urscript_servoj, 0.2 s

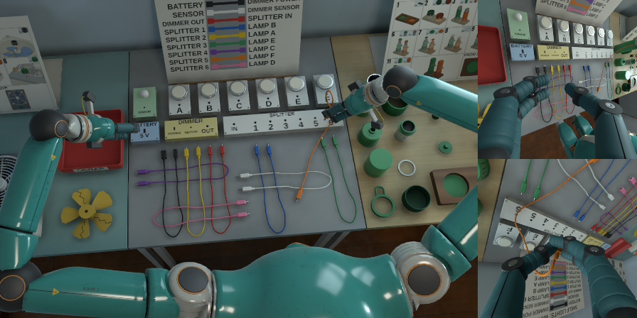R joints 140 82 -106 111 -59 54 103, 518 -154 206, 19 43 -89, -59 77 24, 0, tips 0 -8 144, 12 -3 142, -12 11 147. L joints 88 114 -49 103 -47 71 -79, 480 366 277, 32 -47 -82, -16 -88 44, 21, tips 0 19 145, 12 -18 147, -12 -18 147. Torso joints 391. Base. Camera -16 144 1270, 37 -4 -93, -9 -100 0
servoj([2.4368, 1.4380, -1.8535, 1.9288, -1.0359, 0.9427, 1.7900]) # right
rq_move(255) # right
set_thumb([0.000, -0.008, 0.144]) # right
set_index([0.012, -0.003, 0.142]) # right
set_middle([-0.012, 0.011, 0.147]) # right
servoj([1.5289, 1.9940, -0.8633, 1.7993, -0.8196, 1.2341, -1.3777]) # left
rq_move(213) # left
set_thumb([0.000, 0.019, 0.145]) # left
set_index([0.012, -0.018, 0.147]) # left
set_middle([-0.012, -0.018, 0.147]) # left
set_torso([0.391])
set_base([0.000, 0.000, 0.0000])

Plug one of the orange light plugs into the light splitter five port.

servoj([2.4149, 1.3879, -1.9532, 1.9826, -1.3451, 0.7489, 1.8550]) # right
set_thumb([0.000, 0.011, 0.134]) # right
set_index([0.012, -0.010, 0.138]) # right
set_middle([-0.012, -0.012, 0.135]) # right
servoj([1.5287, 1.9939, -0.8636, 1.7988, -0.8191, 1.2340, -1.3786]) # left
rq_move(212) # left
set_index([0.012, -0.018, 0.146]) # left
set_middle([-0.012, -0.018, 0.146]) # left
